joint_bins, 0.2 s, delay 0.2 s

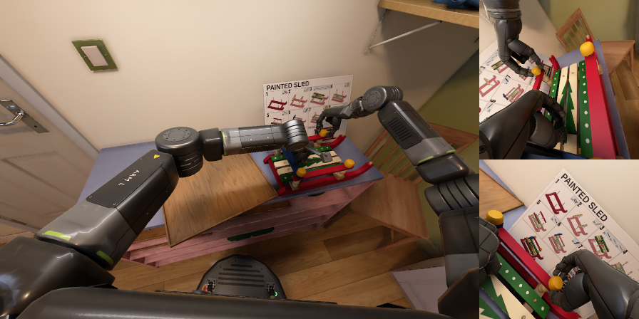R joints 66 45 -50 70 74 -66 -14, 618 -322 137, -1 -1 -100, 88 48 -1, 26, tips 15 23 124, 24 65 126, 6 64 126, -10 40 66, -21 39 59. L joints 79 -8 -90 66 55 -56 39, 497 -212 79, 0 1 -100, -73 68 1, 16, tips 14 -31 124, 24 -62 125, 6 -62 125, -10 -40 66, -21 -39 60. Torso joints 296. Base. Head 3 49. Camera 87 2 581, 63 4 -78, 5 -100 0

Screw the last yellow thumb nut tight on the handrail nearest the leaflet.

129 118 123 138 80 96 216 13 129 139 123 127 122 125 128 122 125 128 128 127 129 127 127 128 128 128 128 128 128 128 64 128 128 128 128 128 128 128 128 128 128 128 128 128 128 128 128 128 128 128 128 128
